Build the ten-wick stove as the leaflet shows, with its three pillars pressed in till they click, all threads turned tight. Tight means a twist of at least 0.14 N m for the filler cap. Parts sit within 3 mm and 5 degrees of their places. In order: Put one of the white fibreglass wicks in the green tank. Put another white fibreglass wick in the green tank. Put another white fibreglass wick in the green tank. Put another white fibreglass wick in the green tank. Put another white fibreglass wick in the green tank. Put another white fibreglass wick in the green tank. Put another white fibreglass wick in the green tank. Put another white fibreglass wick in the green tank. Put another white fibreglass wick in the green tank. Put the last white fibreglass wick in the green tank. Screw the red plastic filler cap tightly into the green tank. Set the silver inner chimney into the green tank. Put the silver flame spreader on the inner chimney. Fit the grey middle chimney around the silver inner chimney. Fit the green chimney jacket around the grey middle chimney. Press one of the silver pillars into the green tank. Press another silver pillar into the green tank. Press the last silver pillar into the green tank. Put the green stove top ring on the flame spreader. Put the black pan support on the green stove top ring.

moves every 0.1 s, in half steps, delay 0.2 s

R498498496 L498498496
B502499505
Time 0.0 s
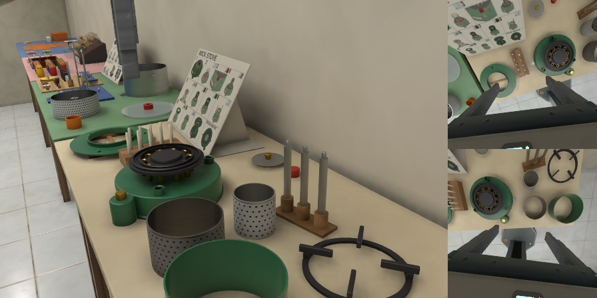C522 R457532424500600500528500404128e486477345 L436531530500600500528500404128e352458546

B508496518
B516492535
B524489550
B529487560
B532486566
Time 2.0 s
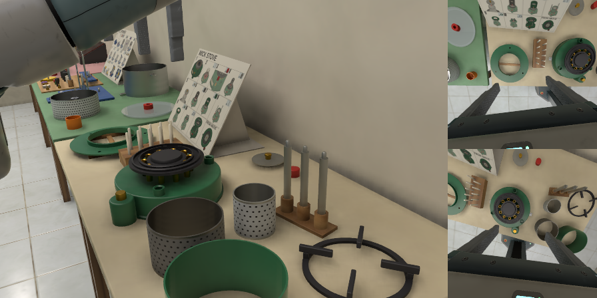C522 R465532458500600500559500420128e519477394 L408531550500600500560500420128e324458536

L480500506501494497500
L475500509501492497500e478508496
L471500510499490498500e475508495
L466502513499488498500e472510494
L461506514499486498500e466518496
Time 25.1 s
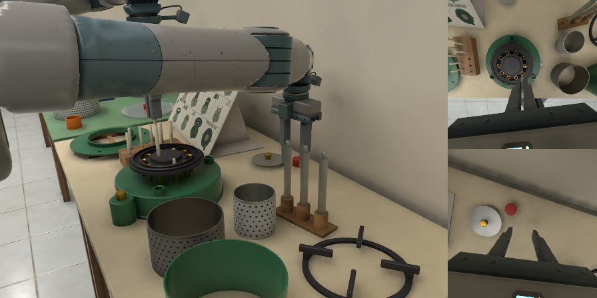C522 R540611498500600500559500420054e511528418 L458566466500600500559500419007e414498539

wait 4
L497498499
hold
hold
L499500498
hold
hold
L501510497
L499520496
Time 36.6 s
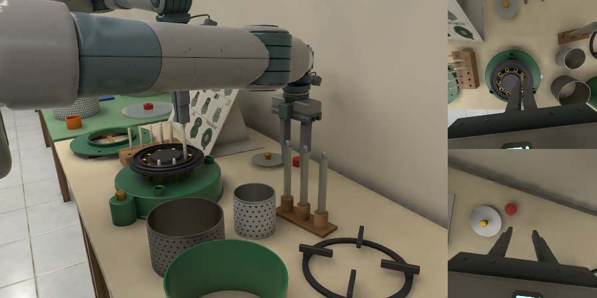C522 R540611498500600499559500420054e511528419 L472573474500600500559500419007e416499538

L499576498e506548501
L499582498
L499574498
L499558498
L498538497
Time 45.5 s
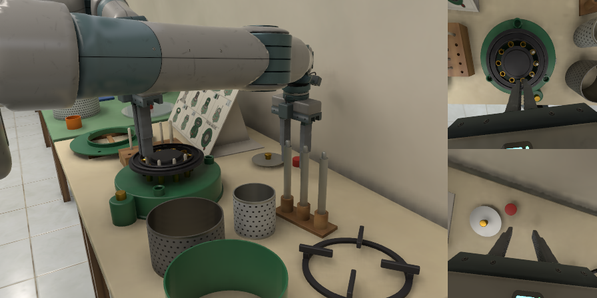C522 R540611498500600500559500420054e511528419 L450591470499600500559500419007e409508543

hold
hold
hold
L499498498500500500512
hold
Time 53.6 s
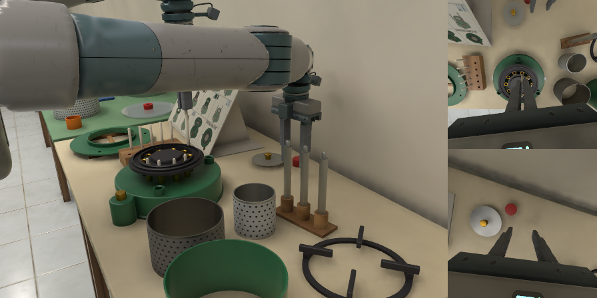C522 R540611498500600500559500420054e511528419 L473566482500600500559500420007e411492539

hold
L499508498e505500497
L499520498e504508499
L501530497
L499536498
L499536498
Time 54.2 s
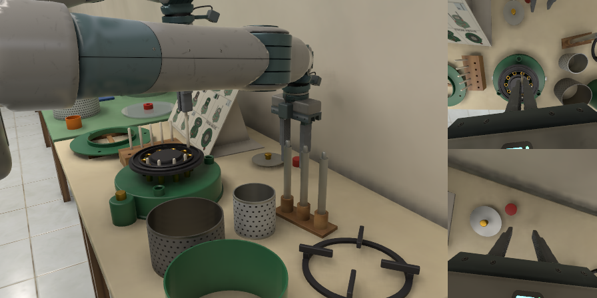C522 R540610498500600500559500420054e511528419 L473568482500600500559500420007e411492539

L498538497
L498548497
L498562497
L499576498
L499584498
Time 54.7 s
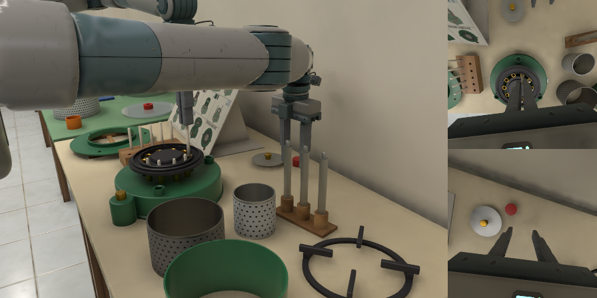C522 R540611498500600500559500420054e511528419 L473578482500600500559500420007e412498540

L501574497
L499558498
L499538498
L499522498
hold
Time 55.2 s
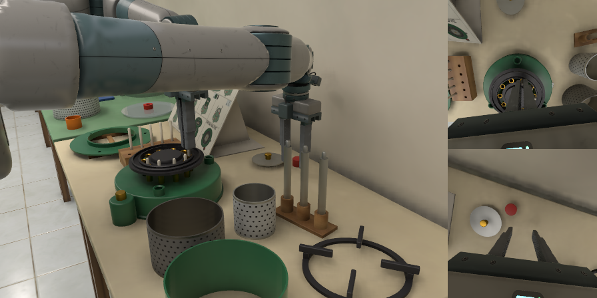C522 R540611498500600500559500420054e511528419 L473592482500600500559500420007e414507540

L499504498
hold
hold
L499500498500500500512
hold
hold
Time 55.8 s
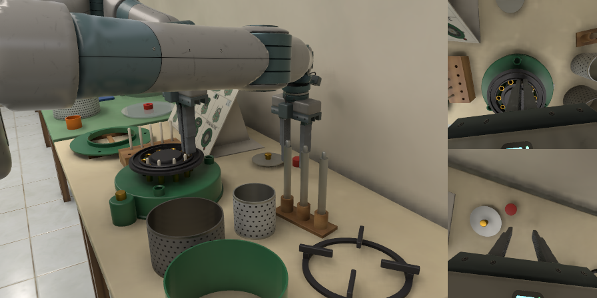C522 R540610498500600500559500420054e511528419 L473593482500600500559500420007e414508540

hold
L499494498
L497478499e501484497
L492464506e492476503
L477462527e469472516
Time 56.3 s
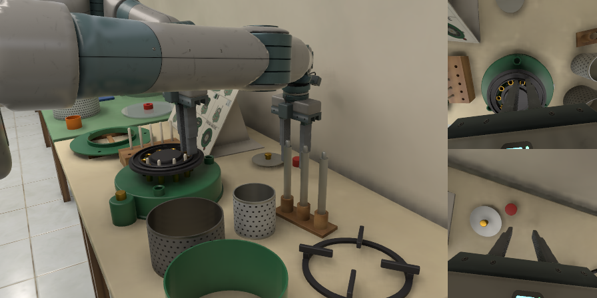C522 R540611498500600500559500420054e511528419 L473593482500600500559500420019e414508540

L459470551e443480530
L438484580
L422490600500500500503
L413494611
L409494616
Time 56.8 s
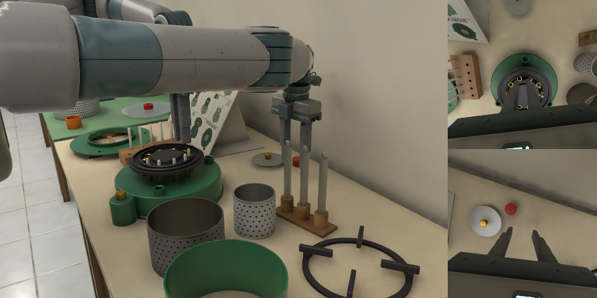C522 R540611498500600500559500420054e511528418 L467588491500600500559500420019e401504547

L407494617e360500543
L407494617
L409494616
L411496615
L417498606
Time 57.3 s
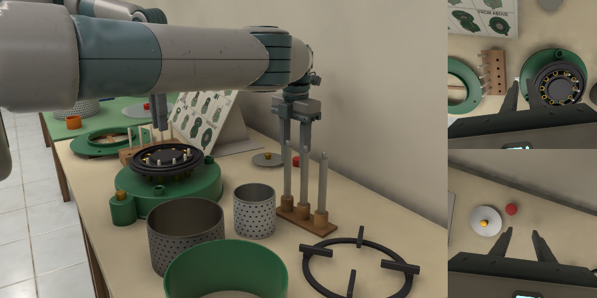C522 R540610498500600500559500420054e511528419 L449587515500600499559499419022e372504556

L425500593e398508505
L448508566e432506502
L467514541
L483514518
L493508507
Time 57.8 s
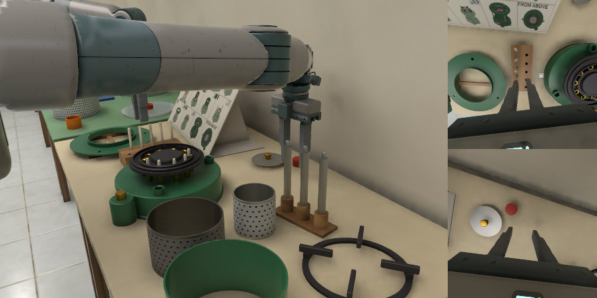C522 R540610498500600499559500420054e511528419 L434587534500600499559499419022e352506557

hold
L499500498502500499500
hold
hold
hold
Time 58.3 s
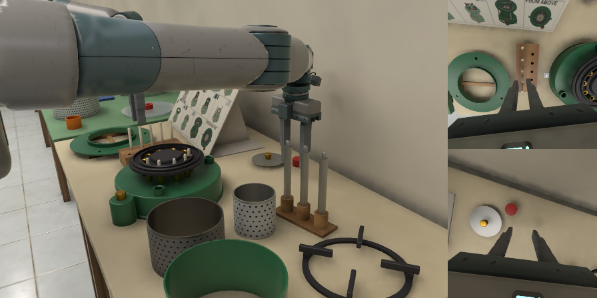C522 R540611498500600499559500420054e511528419 L433589536500600500559500419022e351507557

hold
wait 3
L499510496
L499520496
L499528496
L499526496
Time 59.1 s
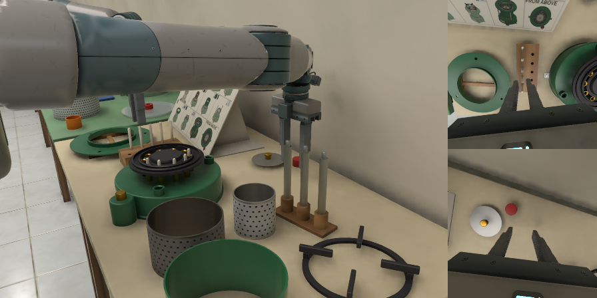C522 R540610498500600499559500420054e511528419 L433591536500600500559500419022e352507557

L499518498
L499508498
hold
L499498496500502500478
hold
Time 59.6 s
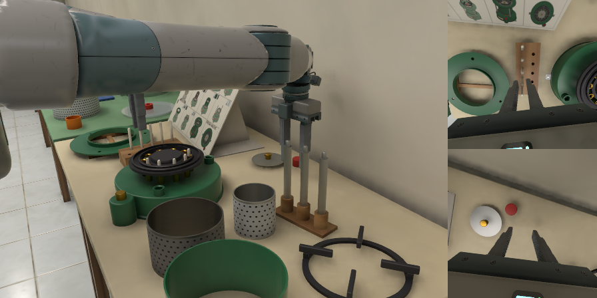C522 R540611498500600499559500420054e511528419 L433594536500600500559500419022e352509557

hold
hold
L499494498
L499478498
L499454498
L501420497
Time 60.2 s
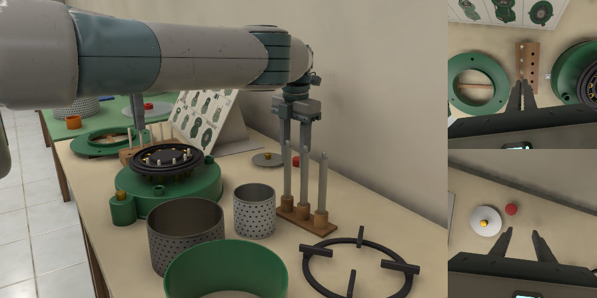C522 R540611498500600499559500420054e511528419 L433594536500600500559500419007e352509557

L501394494e502456496
L503390479e511452495
L507402457e521452496
L516428422
L523450394
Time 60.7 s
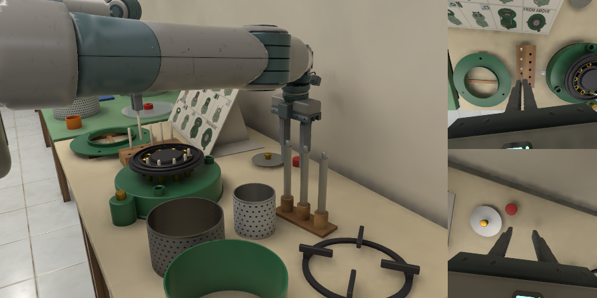C522 R540611498500600499559500420054e511528419 L433576534501600500559500419007e351501556

L528466373
L530474365
L531476359e609466483
L530476357
L530474357
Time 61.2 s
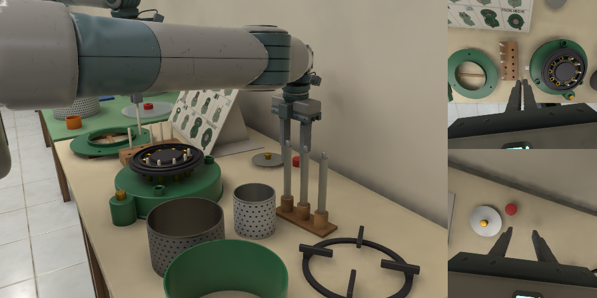C522 R540611498500600499559500420054e511528419 L439568510500600501559500419007e367495555

L529476360
L527480371
L524486388
L516498420
L511508447
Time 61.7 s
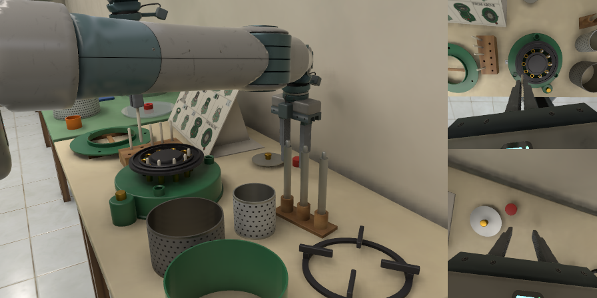C522 R540611498500600499559500420054e511528419 L445564484500600501559501419007e391487548

L504510473
L501508487
hold
hold
hold
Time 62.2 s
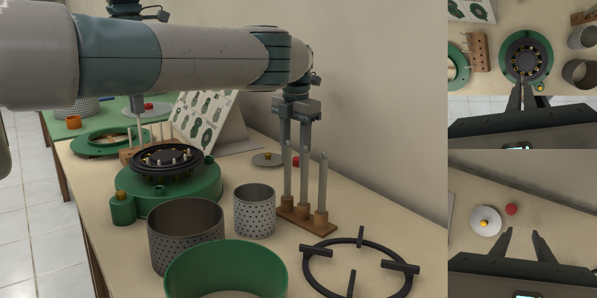C522 R540611498500600499559500420054e511528419 L446566478500600500559500419007e397487546

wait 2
L499508498
L499520498
L498530497e509516499
L499534496
L501534497
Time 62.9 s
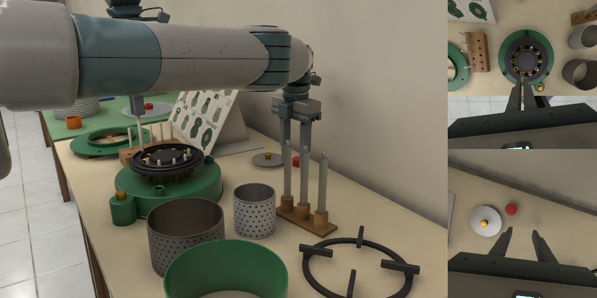C522 R540610498500600500559500420054e511528419 L446568478500600500559500419007e397489546

L499538498
L499550498
L499564498
L499576498
L499580498
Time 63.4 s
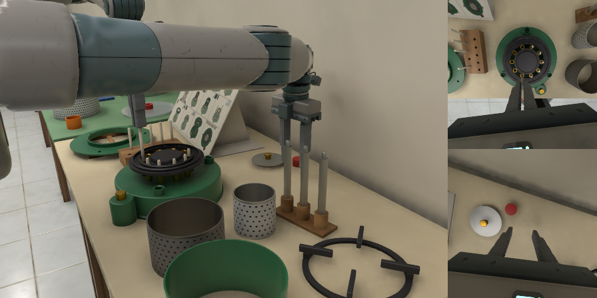C522 R540611498500600500559500420054e511528419 L446576478500600500559500419007e399495546

L498572497
L498556497
L498536497
L501522497
L501510497
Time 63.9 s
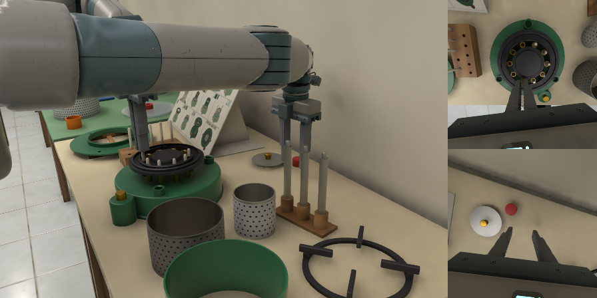C522 R540611498500600499559500420054e511528419 L446591478500600500559500419007e401504547

hold
hold
hold
L499498498500500500512
hold
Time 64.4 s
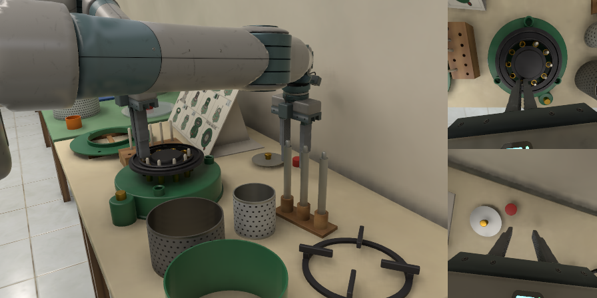C522 R540611498500600499559500420054e511528419 L446593478500600500559500419007e401506547

hold
hold
L498494497
L499482498
L497468502e493474500
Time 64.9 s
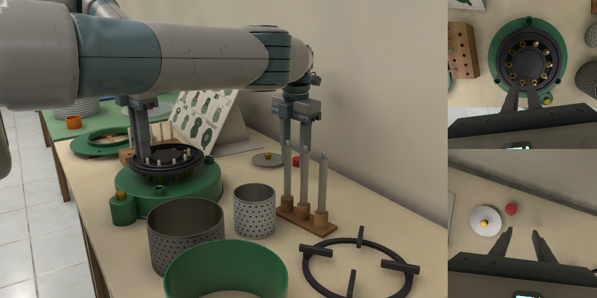C522 R540611498500600499559500420054e511528419 L446593478500600500559500419019e401506547

L491464523
L481470547
L469482576
L459490601500498500503
L452494616
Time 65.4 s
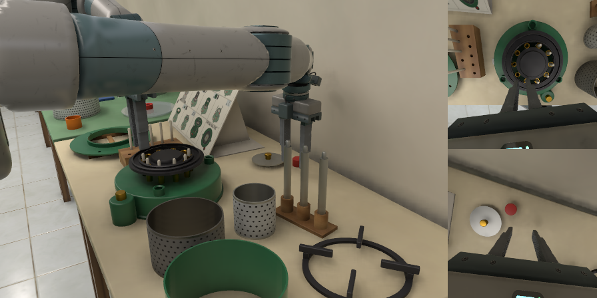C522 R540611498500600500559500420054e511528419 L444587484500600500559500419019e393501550

L449496623
L451496624501500502500e371504523
L451496624e376502515
L451496624e381504509
L451496621e390508504
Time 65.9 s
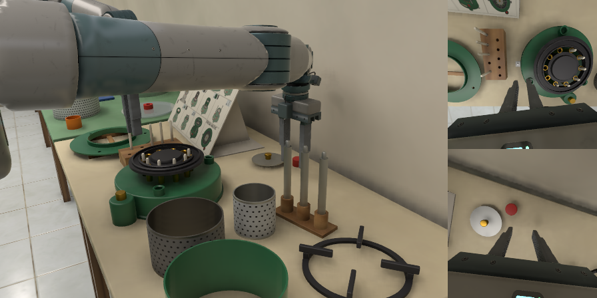C522 R540610498500600499559500420054e511528419 L435587509500600499559499419022e366502556

L456498611
L461502593
L474510565
L485514539
L492514517
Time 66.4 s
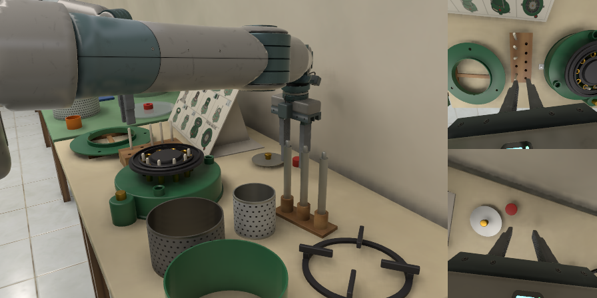C522 R540610498500600499559500420054e511528419 L426587530500600499559499419022e347504556

hold
hold
hold
hold
L499512498
L499524498
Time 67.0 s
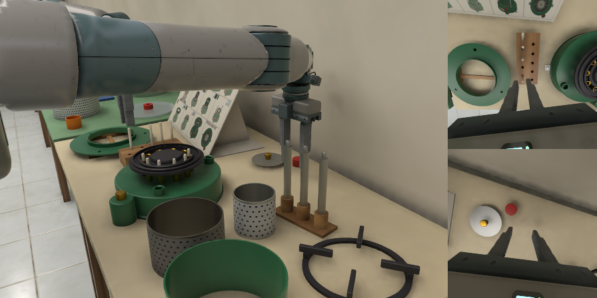C522 R540611498500600499559500420054e511528419 L425589533500600500559500419022e345505556

L499530498
L498526497
L498518497
hold
hold
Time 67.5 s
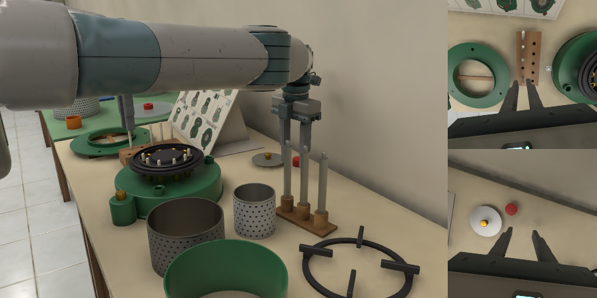C522 R540611498500600499559500420054e511528419 L425594533500600500559500419022e346508557

L501498497502500499478
hold
hold
hold
L499494498
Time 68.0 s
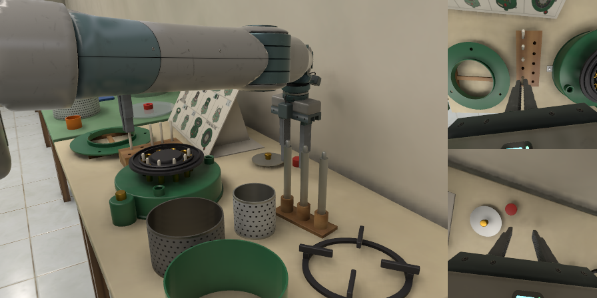C522 R540611498500600499559500420054e511528419 L425595533500600500559500419007e346508557

L499476498
L498450497
L499418496e498464497
L503398493
L517402482
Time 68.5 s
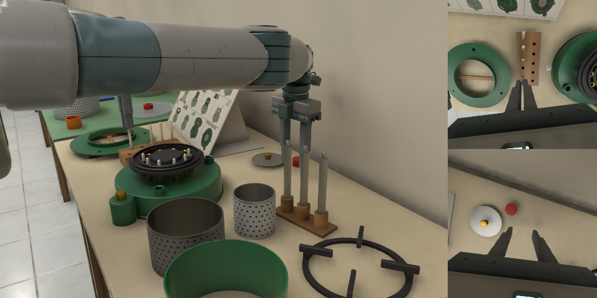C522 R540611498500600499559500420054e511528419 L425589533500600501559500419007e345506556

L533422463
L558440440
L581452420e613460497
L595456405e633456491
L603458398
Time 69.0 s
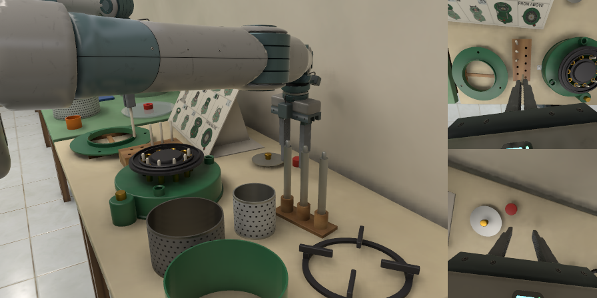C522 R540611498500600499559500420054e511528419 L433574525500600501559501419007e355497556

L603458395
L602458394
L603458395e641462456
L602462396
L594474404
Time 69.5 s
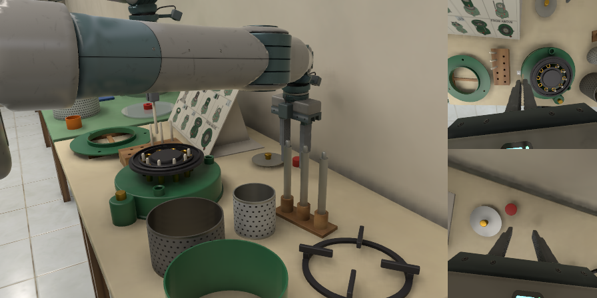C522 R540611498500600499559500420054e511528419 L454565505500600501559501419007e383489551

L582490417
L557508441
L532520465
L513518484
L504512492
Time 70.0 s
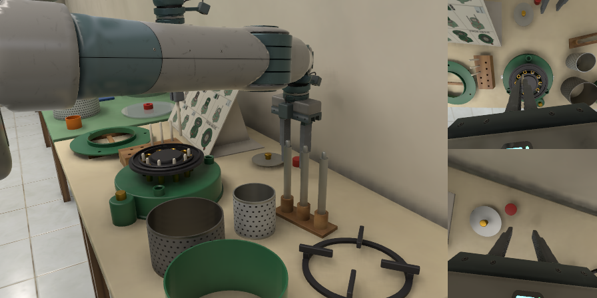C522 R540611498500600500559500420054e511528419 L469564490500600501559501419007e403486542

hold
hold
hold
hold
hold
hold
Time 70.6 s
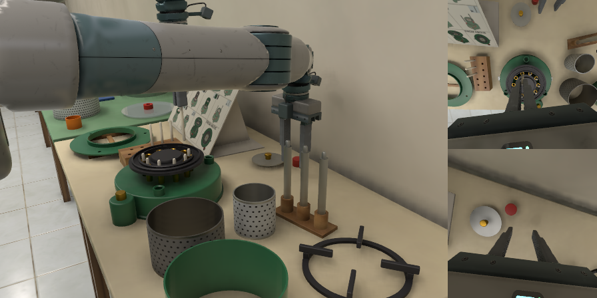C522 R540611498500600500559500420054e511528419 L470566490500600501559500419007e404487542

hold
L497498499
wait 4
L496510498
L493522497
L493532497
L496534498
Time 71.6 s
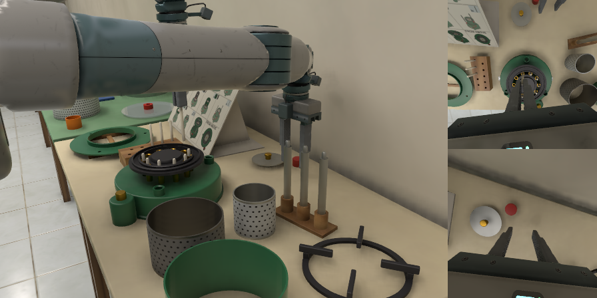C522 R540611498500600500559500420054e511528419 L469567490500600501559500419007e404488543

L499536498
L499538498e507524503
L498550497e508526502
L499562498
L499576498
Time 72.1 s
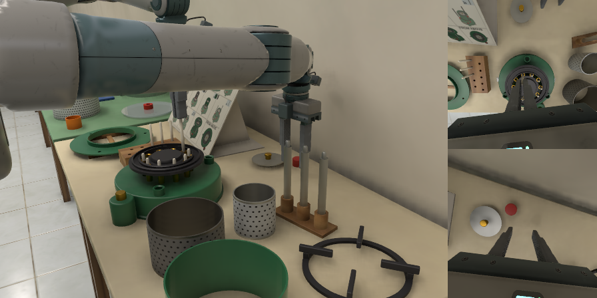C522 R540610498500600500559500420054e511528419 L469575490500600500559500419007e405492543

L499582498
L499574498
L498558497
L497538499
L497524499
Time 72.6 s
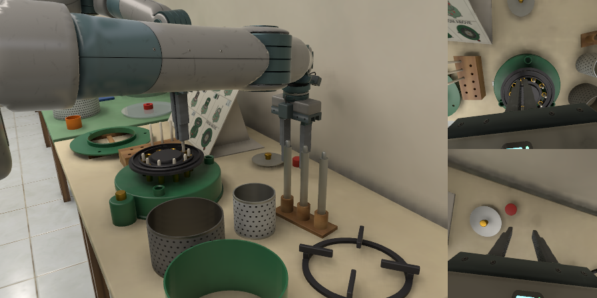C522 R540611498500600500559500420054e511528419 L469590490500600500559500419007e406501544

hold
hold
hold
hold
L497498499501500502512
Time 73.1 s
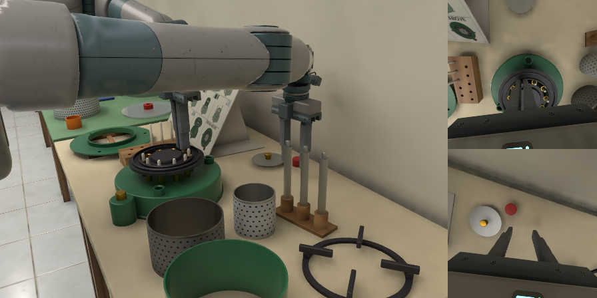C522 R540611498500600500559500420054e511528419 L469593490501600500559500419007e407503544

hold
hold
hold
L498494497
L497482499
L495468503
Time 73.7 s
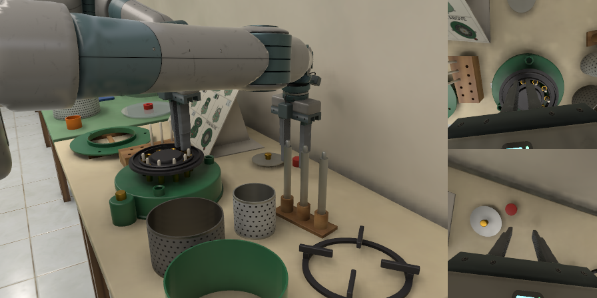C522 R540611498500600499559500420054e511528419 L469593490500600501559501419019e407503544

L484464520e475476509
L473470542
L457480569
L444488593500500500503
L436494605
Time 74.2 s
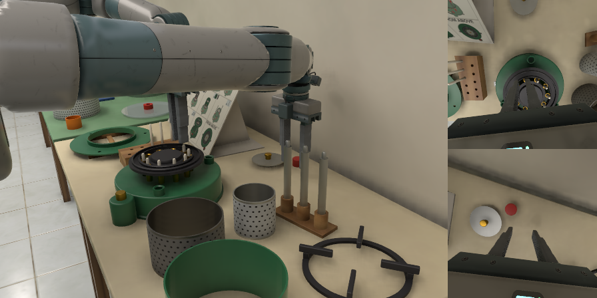C522 R540611498500600500559500420054e511528419 L466588494500600501559501419019e400500546

L431496613e387506539
L429496614e385502533
L429494614
L431496613
L432496610
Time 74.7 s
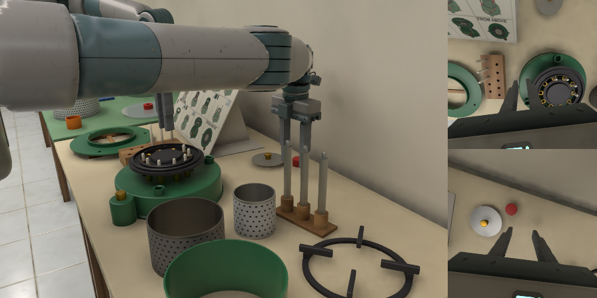C522 R540610498500600499559500420054e511528419 L454587516500600500559500419022e377500554

L438498599
L448502585
L464508558e455508504
L477514534e479506502
L488514515
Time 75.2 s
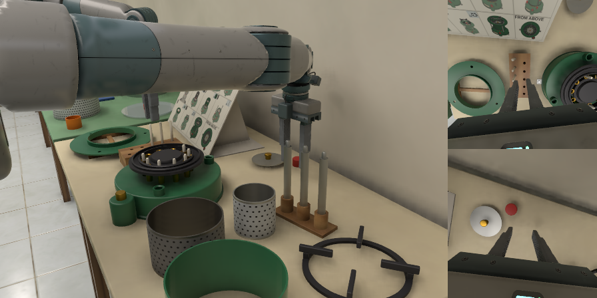C522 R540610498500600499559500420054e511528419 L441587537500600500559500419022e359503557

hold
L498504501500500500500
hold
hold
hold
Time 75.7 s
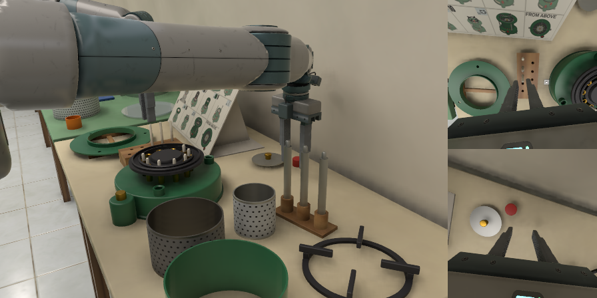C522 R540611498500600499559500420054e511528419 L439590540500600500559500419022e358503557

hold
hold
L499496496
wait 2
L501510494
L501520494
L501528494
L501524494
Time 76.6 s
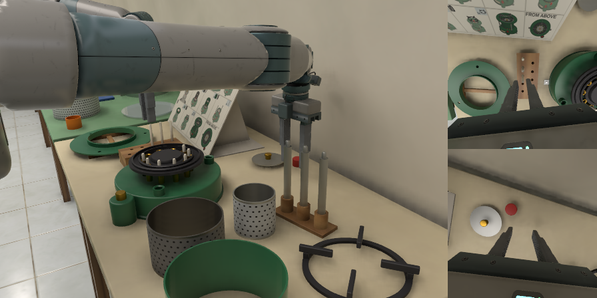C522 R540610498500600499559500420054e511528419 L440591540500600500559500419022e358504557

L501516494
hold
hold
L501498497500500500478
hold
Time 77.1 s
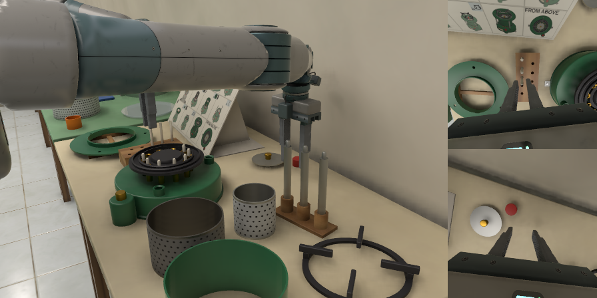C522 R540611498500600499559500420054e511528419 L440595539500600500559500419022e359506557

hold
hold
L499494498
L498474497
L498448497
L499414496
